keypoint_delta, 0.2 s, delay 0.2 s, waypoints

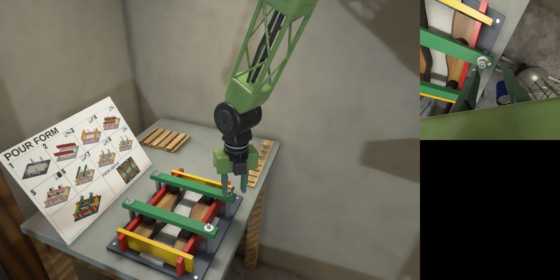R 66 547 630, 0 100 0, 97 0 24, 44. Base. Camera 663, 0 51 86, 100 0 0

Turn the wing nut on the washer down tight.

R497499544503501484499501519 B500500500
